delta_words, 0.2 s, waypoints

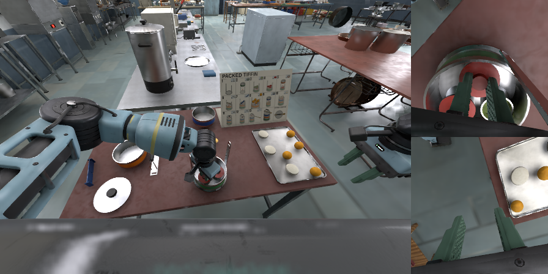R 401 343 180, 0 100 0, -4 0 100, 42. L -3 531 256, 0 100 1, -68 -1 74, 20. Base. Head 0 49. Camera 589, 0 75 66, 100 0 0

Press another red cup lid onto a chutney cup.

R away 2 L left 1 up 2 cw 1 close 20 B500500500 E500500
